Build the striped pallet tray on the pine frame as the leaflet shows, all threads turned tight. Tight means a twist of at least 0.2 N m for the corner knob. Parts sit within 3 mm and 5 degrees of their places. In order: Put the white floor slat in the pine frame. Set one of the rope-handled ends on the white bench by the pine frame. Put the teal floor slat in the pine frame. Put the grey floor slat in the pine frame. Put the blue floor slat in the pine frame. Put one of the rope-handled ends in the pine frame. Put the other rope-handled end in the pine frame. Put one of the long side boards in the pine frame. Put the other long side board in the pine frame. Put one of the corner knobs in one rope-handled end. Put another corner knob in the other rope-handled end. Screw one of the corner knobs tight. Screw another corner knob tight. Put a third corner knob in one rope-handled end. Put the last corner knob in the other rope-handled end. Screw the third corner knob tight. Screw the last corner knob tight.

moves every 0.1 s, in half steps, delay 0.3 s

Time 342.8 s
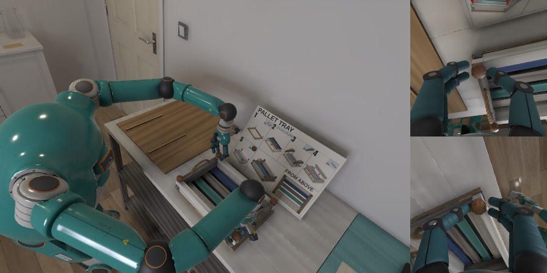C540 R547692351500600500410500456034t500474645i512525647m488525647e489640305 L537693445500600500552500415033t500526646i512475646m488475646e474638486

R499500499501392501500 L499500501500394500500
R499498501501392501500 L499500501500394500500
R499500501499394501500 L500500503501394501500
R497500500499394501500 L500500503501394501500
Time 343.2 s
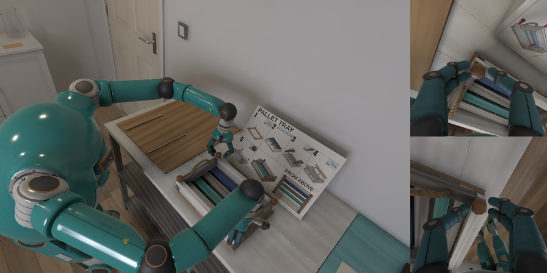C540 R546692351500600500470500405034t500474645i512525647m488525647e489639305 L537692446501600500598500478033t500526646i512475646m488475646e474638486

R497500500501394501500 L500498500501396499500
R499498499501394501500 L499498501501396499500
R499500499499394501500 L499500501500394500500
R500500500499392501500 L499500501500394500500
